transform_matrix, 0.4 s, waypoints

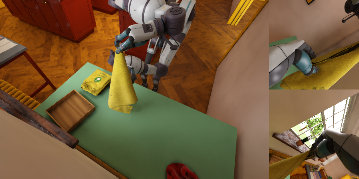R 845 76 616, 26 -69 -68, 78 -26 57, 0, tips 23 51 154, 33 68 156, 5 60 154. L 785 57 320, 91 42 1, 42 -91 0, 37, tips 21 -29 153, 30 -87 155, 6 -87 154. Base. Camera 1232 350 974, -51 -26 -82, -48 88 2
right matrix: 0.570 0.780 0.260 0.845 0.675 -0.263 -0.689 0.076 -0.469 0.568 -0.676 0.616; gripper: 0.000; thumb: 0.023 0.051 0.154; index: 0.033 0.068 0.156; middle: 0.005 0.060 0.154
left matrix: -0.009 0.424 0.906 0.785 -0.001 -0.906 0.424 0.057 1.000 0.003 0.009 0.320; gripper: 0.037; thumb: 0.021 -0.029 0.153; index: 0.030 -0.087 0.155; middle: 0.006 -0.087 0.154
base: 0.000 0.000 0.000

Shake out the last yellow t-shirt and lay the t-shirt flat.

right matrix: 0.570 0.779 0.260 0.845 0.675 -0.263 -0.689 0.076 -0.469 0.568 -0.676 0.616; thumb: 0.024 0.077 0.143; index: 0.029 0.049 0.148; middle: 0.006 0.052 0.150
left matrix: -0.009 0.423 0.906 0.782 -0.001 -0.906 0.424 0.060 1.000 0.003 0.009 0.320; gripper: 0.022; thumb: 0.021 -0.037 0.153; index: 0.030 -0.077 0.155; middle: 0.006 -0.080 0.154
